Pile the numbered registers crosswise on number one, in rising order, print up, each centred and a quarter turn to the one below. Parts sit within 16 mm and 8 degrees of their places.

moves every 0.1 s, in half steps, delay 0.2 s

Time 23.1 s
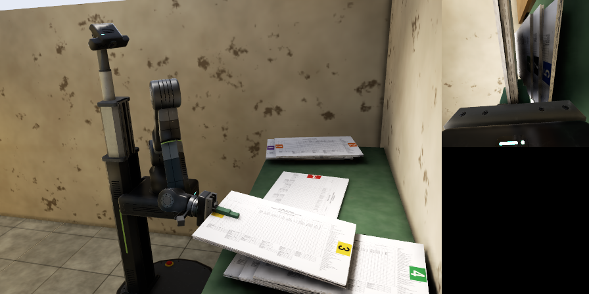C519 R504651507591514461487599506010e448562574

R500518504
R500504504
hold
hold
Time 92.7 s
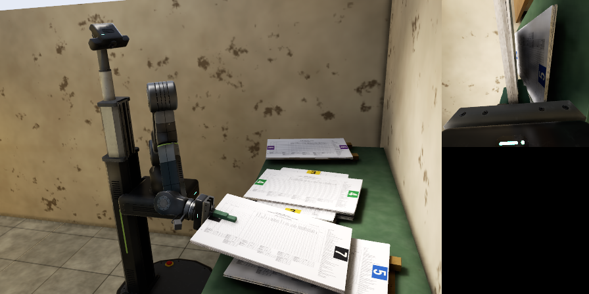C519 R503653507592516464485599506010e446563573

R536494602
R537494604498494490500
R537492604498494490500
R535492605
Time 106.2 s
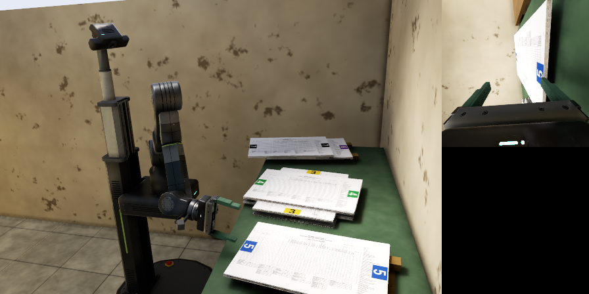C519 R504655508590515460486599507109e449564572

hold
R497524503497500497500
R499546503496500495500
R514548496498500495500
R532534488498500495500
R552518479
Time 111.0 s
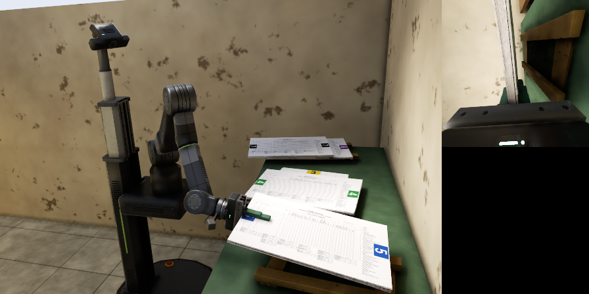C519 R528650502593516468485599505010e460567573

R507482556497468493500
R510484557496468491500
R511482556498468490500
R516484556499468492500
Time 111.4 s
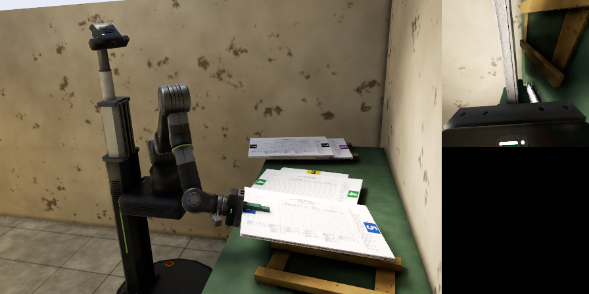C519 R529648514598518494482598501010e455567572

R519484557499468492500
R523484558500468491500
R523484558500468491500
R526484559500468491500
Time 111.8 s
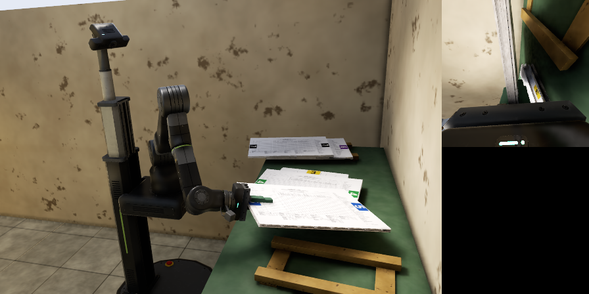C519 R533647526596520521480598495010e455568571

R528484560502468490500
R533484560502468490500
R534486562501468493500
R534486564501468493500
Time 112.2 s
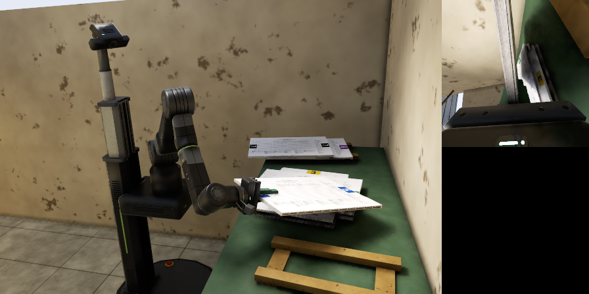C519 R539645539586521546481598490010e459569571

R537484565503468492500
R540484567506468493500
R543484568506468493500
R544486570504468494500
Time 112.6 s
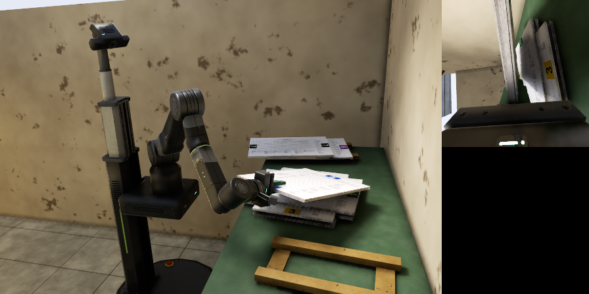C519 R547644552570524567484597483010e466572572

R544486570504468494500
R540492567507472495500
R537504560508476494500
R526528543507484495500
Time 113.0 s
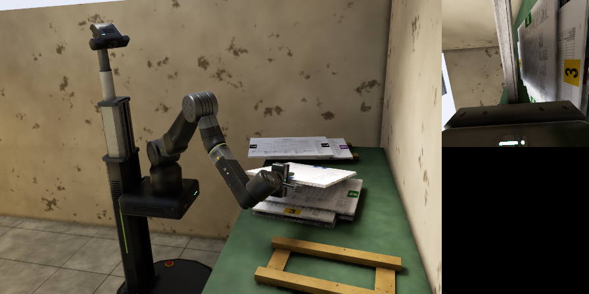C519 R557642567550526583488597477010e477575575

R513546525507492495500
R504548509
R500536504509498496500
R497520503
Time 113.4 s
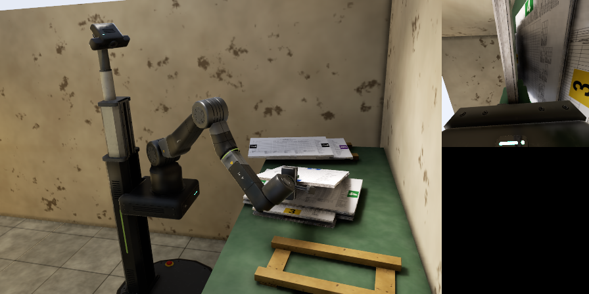C519 R562651575540527587490596475010e485581576

hold
R499498503
hold
R500500504500500500540
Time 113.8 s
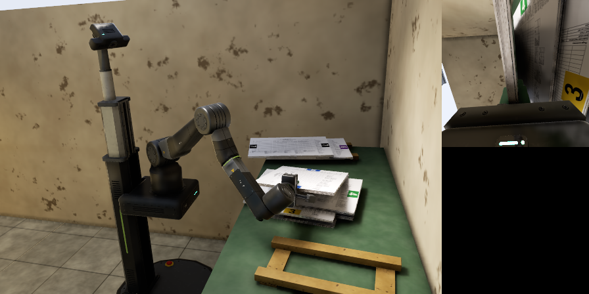C519 R562655575540523589491597479010e487586574

R497498503500500500540
R499498503500500500540
R499496503500500500540
R499496503500500500540
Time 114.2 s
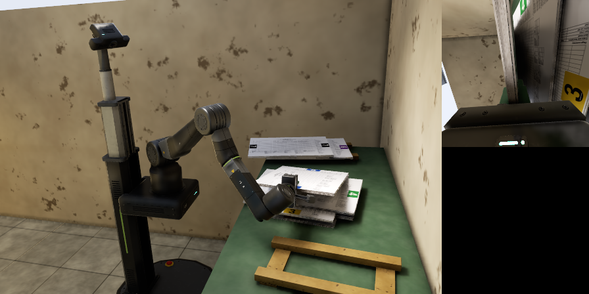C519 R562655575540522589491598480010e487587574

R499496503498500501540
R499496503498500501540
R499496503498500501540
R498498501498500501540
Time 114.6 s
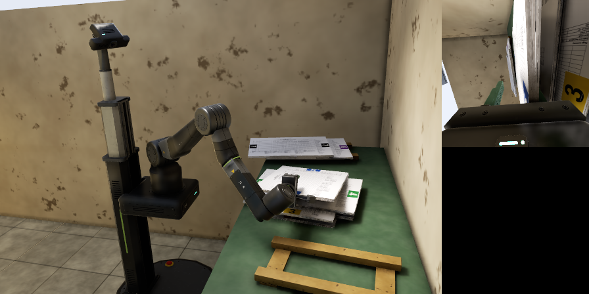C519 R562655575540522589491598480051e487587574

R496498502498500501527
hold
hold
R498496501
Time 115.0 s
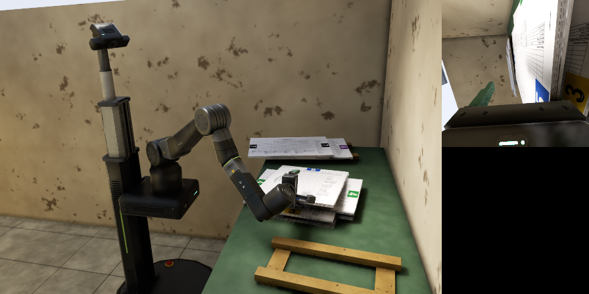C519 R562655575540522589491598480093e487587574

hold
hold
R504500498493506503500
R510502498485512506500
R512502497480518509500
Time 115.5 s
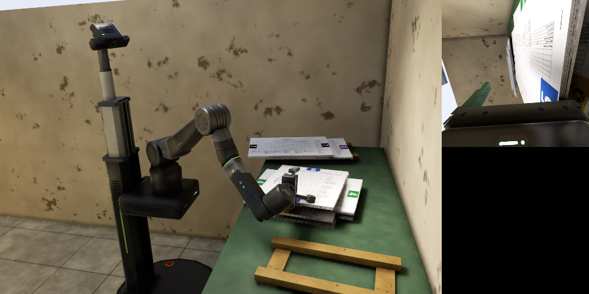C519 R562655575541522589490598480110e487587574

R514502496477522512500
R515504495476524515500
R518504496477524517500
R518504496479524518500
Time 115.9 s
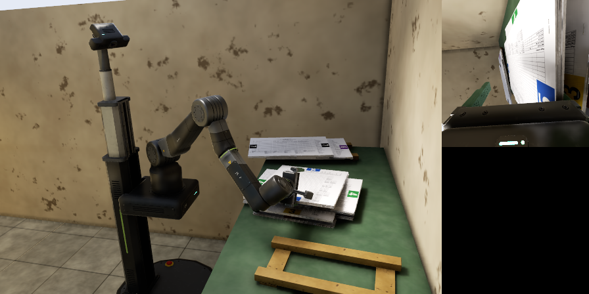C519 R565657574551537578480593469110e485580577

R515504495479524518500
R512504497482520514500
R508502499485516511500
R504500500492510508500
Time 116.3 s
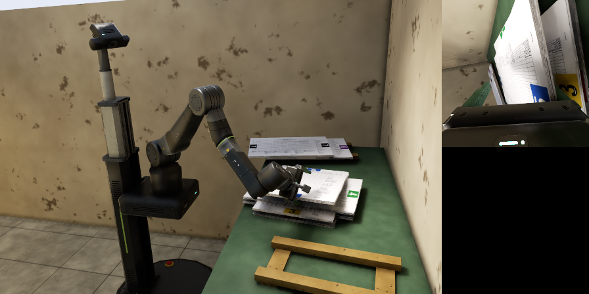C519 R569658572558555561462584461110e482570585

R498498496
R490504482
R482508469
R478508459
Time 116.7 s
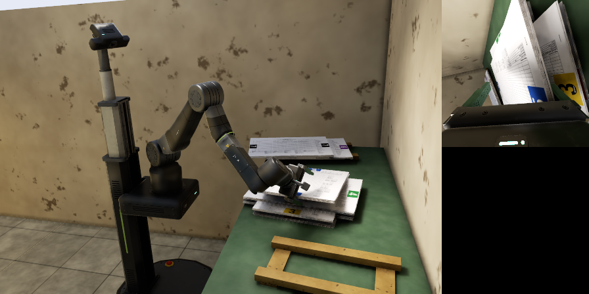C519 R570659572559558557458582460110e482569586

R477508458
R476504456
R477496458
R480480463498500501500
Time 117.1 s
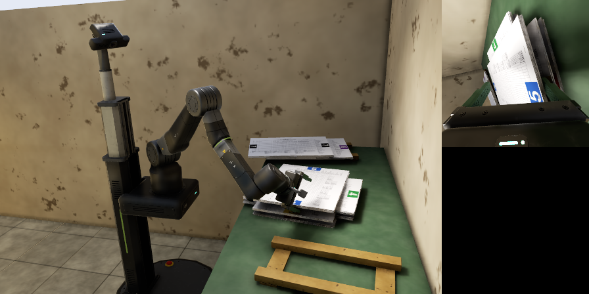C519 R566662562559558556458582460110e480572581

R485464471
R490452482
R493450490
R496464495
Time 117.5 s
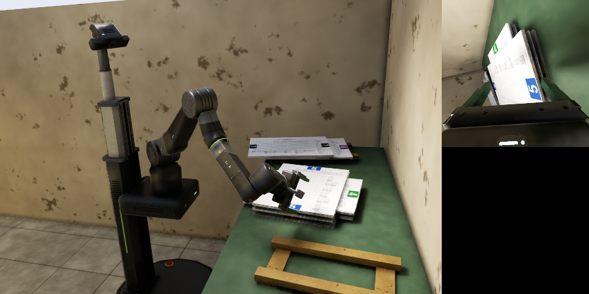C519 R562657554559559556458581460110e477572578

hold
hold
hold
R494498531501504497500
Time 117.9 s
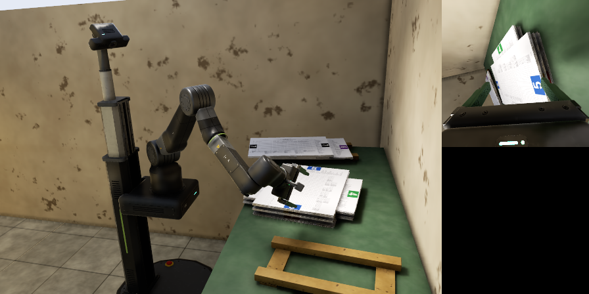C519 R562651553559559556457581460110e475570579

R488496562503508497500
R484494588505512496500
R483496601504514494500
R481496606504514494500
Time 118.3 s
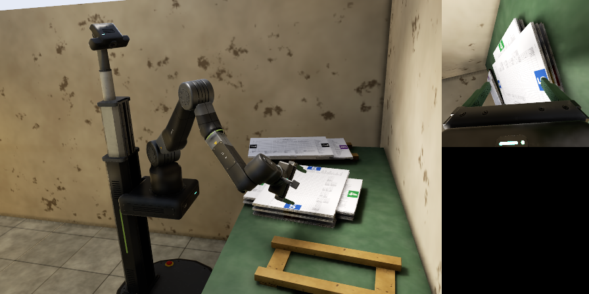C519 R560651562562557554457582463110e474566583

R479496607504514494500
R481496606504516494500
R481496606506516493500
R481496606504514494500
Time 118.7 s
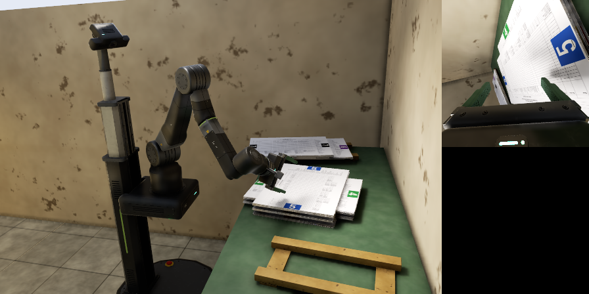C519 R556650584570552549458586470110e471554597

R480496605504514494500
R481496606504514494500
R480496605503514492500
R480496605503514492500
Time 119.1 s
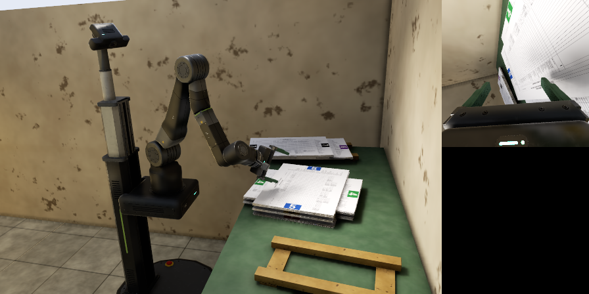C519 R552650607578547542459588478110e470546612

R480496605503514492500
R480496605503514492500
R479496603504516494500
R479498603504516494500
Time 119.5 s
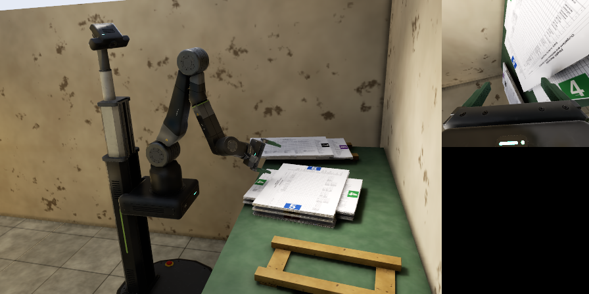C519 R548649630584541534462591484110e470542629

R479498603503516492500
R479498601503514492500
R479496601501514493500
R479496601501516493500
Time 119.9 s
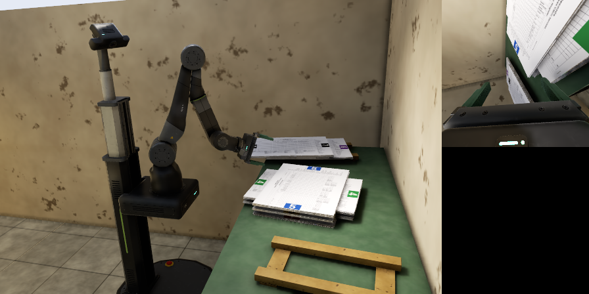C519 R544649653590536525466593490110e469540649

R478498604503516492500
R478500604503514492500
R477498602501514493500
R476498600502514495500
